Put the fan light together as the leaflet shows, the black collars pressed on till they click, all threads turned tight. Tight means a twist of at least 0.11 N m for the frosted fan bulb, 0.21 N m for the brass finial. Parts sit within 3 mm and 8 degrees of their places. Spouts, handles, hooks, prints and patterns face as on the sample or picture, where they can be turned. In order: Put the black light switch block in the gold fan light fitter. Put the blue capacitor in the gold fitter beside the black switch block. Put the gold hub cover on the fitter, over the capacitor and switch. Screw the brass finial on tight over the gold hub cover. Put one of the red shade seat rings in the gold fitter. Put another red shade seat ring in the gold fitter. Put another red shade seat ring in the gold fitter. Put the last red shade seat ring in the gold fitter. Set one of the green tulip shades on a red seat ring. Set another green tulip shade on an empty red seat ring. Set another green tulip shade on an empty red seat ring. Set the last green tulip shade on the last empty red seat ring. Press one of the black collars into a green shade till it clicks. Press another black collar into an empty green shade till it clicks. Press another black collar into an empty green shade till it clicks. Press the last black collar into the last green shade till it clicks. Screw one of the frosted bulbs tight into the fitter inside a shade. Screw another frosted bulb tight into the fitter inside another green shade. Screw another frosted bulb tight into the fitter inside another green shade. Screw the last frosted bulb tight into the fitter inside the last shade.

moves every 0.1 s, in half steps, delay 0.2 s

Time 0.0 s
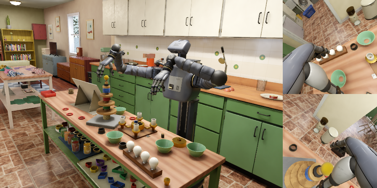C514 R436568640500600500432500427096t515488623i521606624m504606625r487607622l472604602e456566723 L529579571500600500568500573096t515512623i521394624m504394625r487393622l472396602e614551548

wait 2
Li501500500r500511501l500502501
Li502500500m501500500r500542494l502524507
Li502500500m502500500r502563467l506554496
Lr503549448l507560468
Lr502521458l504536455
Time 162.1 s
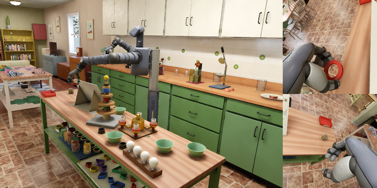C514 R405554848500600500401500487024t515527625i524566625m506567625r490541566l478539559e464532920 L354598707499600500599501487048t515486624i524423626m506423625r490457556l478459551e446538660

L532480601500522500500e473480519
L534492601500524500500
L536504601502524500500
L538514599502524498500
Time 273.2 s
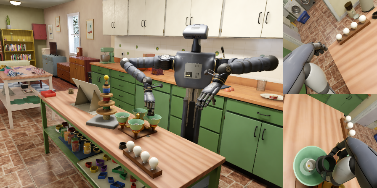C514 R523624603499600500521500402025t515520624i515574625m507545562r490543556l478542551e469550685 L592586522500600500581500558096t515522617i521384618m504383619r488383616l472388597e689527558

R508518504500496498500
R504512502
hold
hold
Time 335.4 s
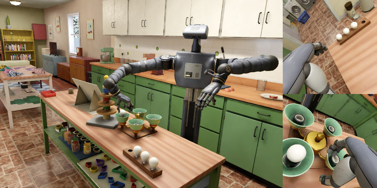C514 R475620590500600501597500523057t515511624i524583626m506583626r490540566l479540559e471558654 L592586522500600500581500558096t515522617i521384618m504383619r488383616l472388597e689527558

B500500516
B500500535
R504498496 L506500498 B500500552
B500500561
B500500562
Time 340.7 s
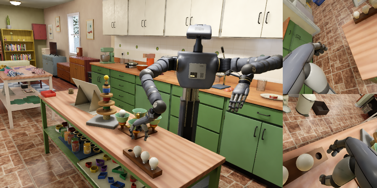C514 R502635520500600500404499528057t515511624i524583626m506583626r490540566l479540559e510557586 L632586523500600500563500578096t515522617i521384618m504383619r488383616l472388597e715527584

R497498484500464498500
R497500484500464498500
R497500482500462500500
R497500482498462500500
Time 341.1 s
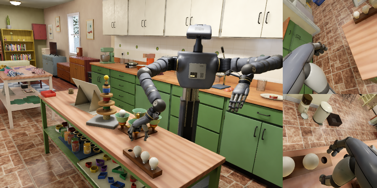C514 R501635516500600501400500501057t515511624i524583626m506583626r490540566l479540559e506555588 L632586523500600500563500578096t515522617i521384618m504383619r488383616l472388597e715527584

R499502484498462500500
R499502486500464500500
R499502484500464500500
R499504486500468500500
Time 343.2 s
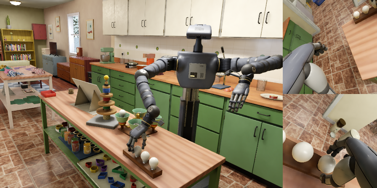C514 R501647509500600500416500446050t515514624i524580626m506580626r490540566l479540559e503559591 L632586523500600500563500578096t515522617i521384618m504383619r488383616l472388597e715527584

Ri500494500m500495500
Rt500499500i500494500m500499500
Rt500505500i500498500m500498499
Rt501511498i499497499m500496498r500500497l500500498
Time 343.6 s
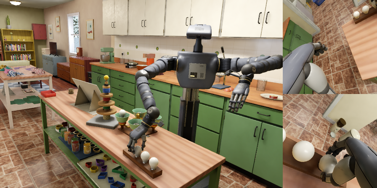C514 R500648509500600500416500446042t515517624i524574626m506574626r490540566l479540559e503560591 L632586523500600500563500578096t515522617i521384618m504383619r488383616l472388597e715527584

Rt501517497i499495498m500493498
Rt501515497r500500497l500500497
R500500500t501514498i499492499m500492498r500500497
Rr500500497l501501498
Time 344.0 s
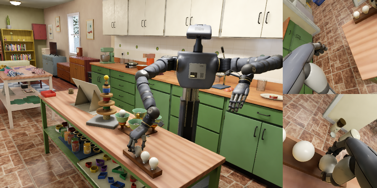C514 R501648509500600500416500446040t515519624i524574625m506574625r490540564l479540558e503560591 L632586523500600500563500578096t515522617i521384618m504383619r488383616l472388597e715527584

R500498500r500500497l501501498
R500488500
R500476502r500501497l500500498
R500466502
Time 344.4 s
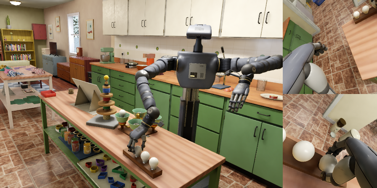C514 R501648509500600500416500446039t515519624i524573626m506573625r490540560l479540555e503560591 L632586523500600500563500578096t515522617i521384618m504383619r488383616l472388597e715527584

R500460504500498500500l500500498
R499454518500490500500
R500450538500482500500r499501499l500501499
R496446562500474498500
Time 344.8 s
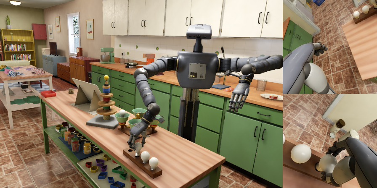C514 R501642509500600500416500446039t515519624i524573626m506573625r490541558l479541553e500556592 L632586523500600500563500578096t515522617i521384618m504383619r488383616l472388597e715527584

R497444578502470498500
R497446588502468500500r500501499l500500499
R498450590500466500500
R496454590500464500500e442472604 Le500500500
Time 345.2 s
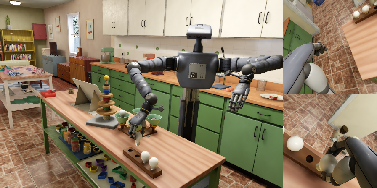C514 R500630521500600500426500432039t515519624i524573626m506573625r490542557l478542552e487548605 L632586523500600500563500578096t515522617i521384618m504383619r488383616l472388597e715527584

R496456590502464498500e452478608
R494462592502464498500e460490614
R494470592502464500500
R492478594502464500500
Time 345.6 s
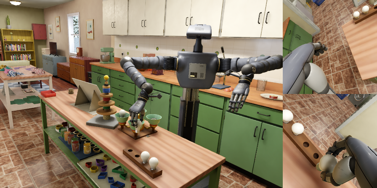C514 R499620540500600500446500416039t515519624i524573626m506573625r490542556l478541551e474542626 L632586523500600500563500578096t515522617i521384618m504383619r488383616l472388597e715527584

R492486592500466498500
R493500588500466498500
R493512584500466500500
R495522568502472500500
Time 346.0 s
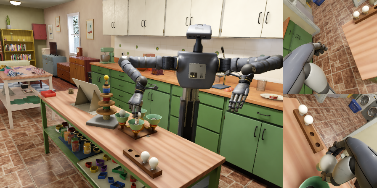C514 R498615560500600500470500405039t515519624i524573626m506573625r490542556l478541551e469544652 L632586523500600500563500578096t515522617i521384618m504383619r488383616l472388597e715527584

R496524550502478500500
R497524534500484500500
R499518522500490500500
R500510510502494500500
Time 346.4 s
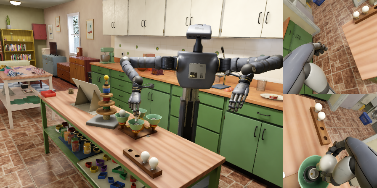C514 R497619575500600500490500400039t515519624i524573626m506573625r490542556l478541551e470546670 L632585523500600500563500578096t515522617i521384618m504383619r488383616l472388597e715527584

Rt500514497r500501500
R500500500500500500500
hold
R500500500
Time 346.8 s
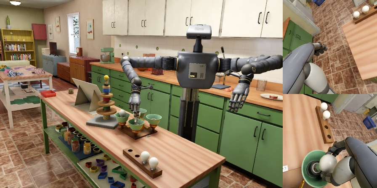C514 R497621578500600501496501400039t515519624i524573626m506573625r490543556l478541551e470546673 L632585523500600500563500578096t515522617i521384618m504383619r488383616l472388597e715527584

hold
R498504500500500498500
R498508500
R500512500502500498500
R502510500
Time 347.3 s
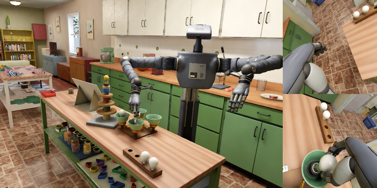C514 R496622578501600500495500400039t515519624i524573626m506573625r490543556l478541551e470546673 L632585523500600500563500578096t515522617i521384618m504383619r488383616l472388597e715527584

R500510500500500498500
R500510500500500498500
R500510502
R500510500
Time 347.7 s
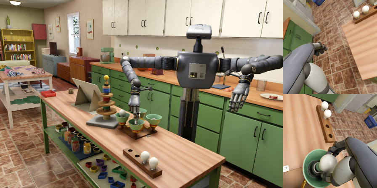C514 R496624578502600501495501400039t515519624i524573626m506573625r490543556l478541551e470546672 L632586523500600500563500578096t515522617i521384618m504383619r488383616l472388597e715527584

R500510500
R500510500
R500510500
R500510500
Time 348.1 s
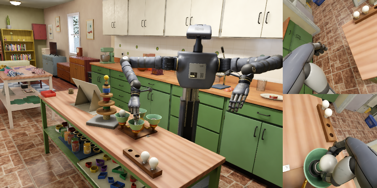C514 R496626578502600501495501400039t515519624i524573626m506573625r490543556l478541551e470546671 L632586523500600500563500578096t515522617i521384618m504383619r488383616l472388597e715527584

hold
hold
hold
R502502502500530500500t501513498i500494499m500494499
R502504502502558500500t501512498
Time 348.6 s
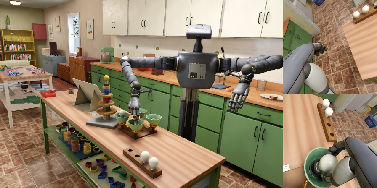C514 R496628578502600501495501400039t515519624i524573626m506573625r490543556l478541551e470546670 L632585523500600500563500578096t515522617i521384618m504383619r488383616l472388597e715527584

R500504500500574500500
R500502500500586500500t502511499i499495499m500494499
R500502500500598500500t502510499
R500502498500604500500
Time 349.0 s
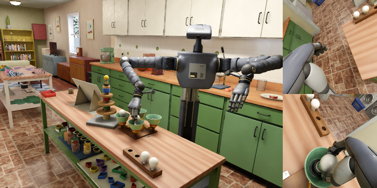C514 R496628578503600500462501407039t514519624i524572626m506573625r490543556l478541551e469546665 L632585523500600500563500578096t515522617i521384618m504383619r488383616l472388597e715527584

R502502498502604502500
R500502500502604502500
R500502500502606500500
R500502500502606500500e526500407
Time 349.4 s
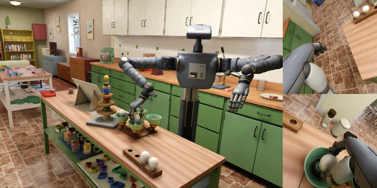C514 R496628578502600498410501456039t514519624i524573625m506573625r490543556l478541551e469546645 L632585523500600500563500578096t515522617i521384618m504383619r488383616l472388597e715527584

R500502500502604500500
R500502500502604502500
R502502500502604500500
R500502500500604500500m500496499
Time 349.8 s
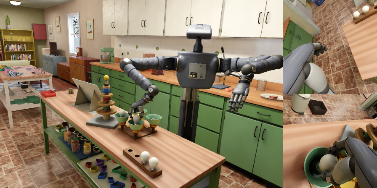C514 R496628578501600497405501531039t514519624i524572625m506573625r490543556l478541551e474546626 L632585523500600500563500578096t515522617i521384618m504383619r488383616l472388597e715527584

R500502500500604500500e511506478
R500502500500604500500
R500502500500604498500
R500502500500604498500
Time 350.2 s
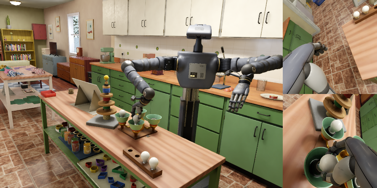C514 R496629578498600498452501588038t515519624i524572625m506573625r490543556l478541551e477549619 L632585523500600500563500578096t515522617i521384618m504383619r488383616l472388597e715527584

R500500500500602500500
R500500500500602500500
R500502500500602500500
R500502500498604500500
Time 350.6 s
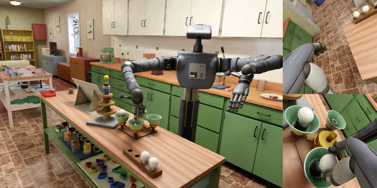C514 R496629578497600500527501596039t515519624i524573625m506573625r490543556l478541551e476550621 L632586523500600500563500578096t515522617i521384618m504383619r488383616l472388597e715527584

R500502502498604500500
R500500502498602500500
R500500502500592500500t501507499i499497499m500497499
R500500500500560498500t500502500i500499500m500499500
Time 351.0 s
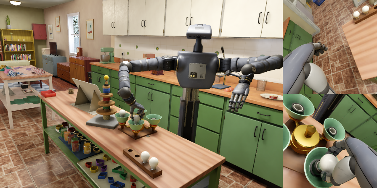C514 R496629578498600502586501551038t515519624i524573625m506573625r490543556l478541551e472551632 L632585523500600500563500578096t515522617i521384618m504383619r488383616l472388597e715527584

R500500500500516498500t500499500i500501500m500501500
R502500500498460500500t500498500i500502500m500502500
R502500500498416500500t500497500i500503500m500503500
R502500500500396500500t500496500i500505500m500505500e519504427
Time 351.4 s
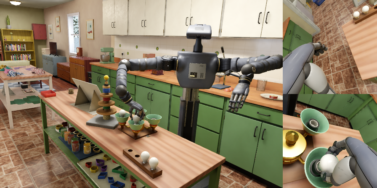C514 R496629578499600503600500509041t514518624i524574625m506574626r490543556l478541551e470549642 L632585523500600500563500578096t515522617i521384618m504383619r488383616l472388597e715527584

R500498500500392500500t500494500i500506500m500506500r500500503l501498503
R500496500500390502500t500497500r500498506l501498505
R500498502500390500500r500499504l500499504
R500498500500392500500r500498505l500500505
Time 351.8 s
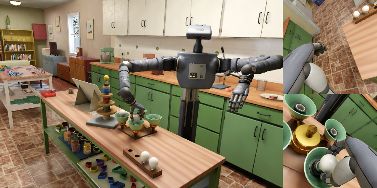C514 R496629578499600500572501569051t515514624i524579625m506580626r490543557l478541551e473551629 L632586523500600500563500578096t515522617i521384618m504383619r488383616l472388597e715528584

R500498500502394500500
R500498500502394502500r500498503l501499503
R500498500500394502500r500500502l500500501e504484490
R500498500500394500500r500500502l500500501
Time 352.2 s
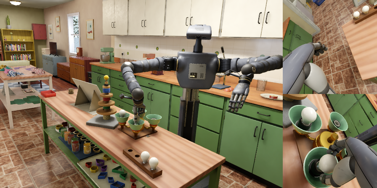C514 R496629578499600499501501600054t515512624i524581625m506582626r490541564l478539558e477551621 L632585523500600500563500578096t515522617i521384618m504383619r488383616l472388597e715528584

R500498500500394500500
R500500500500394500500
R500498500500394500500
R500498500502394500500
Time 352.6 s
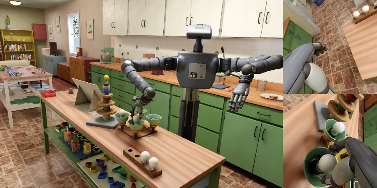C514 R496628578500600499430501571054t514512624i524581625m506582626r490540566l478539559e476548621 L632586523500600500563500578096t515522617i521384618m504383619r488383616l472388597e715527584

R500498500500396500500
R500498500500396502500
R500498500500394502500
R500500500500394500500
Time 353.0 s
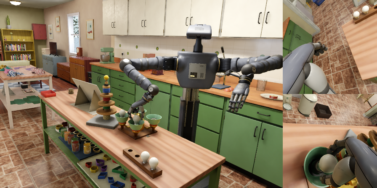C514 R496628578501600500400501501054t514512624i524581625m506582626r490540566l478539559e472547632 L632586523500600500563500578096t515522617i521384618m504383619r488383616l472388597e715527584

R498500502500394500500
R498498502498394500500
R498498500498404500500t501505500i500495500m500495500
R496498498498438500500
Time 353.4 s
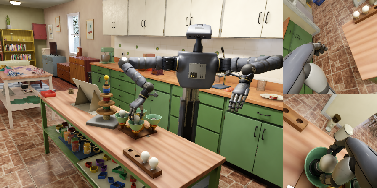C514 R497628578500600501428501430054t514512624i524581625m506582626r490540566l478539559e469546653 L632586523500600500563500578096t515522617i521384618m504383619r488383616l472388597e715527584

R496500498498472498500t500505500i500495500m500494500
R498500498t500504500i500495500m500494500
Rt500499500i500495500m500494500
Rt500502500i500499500m500499499
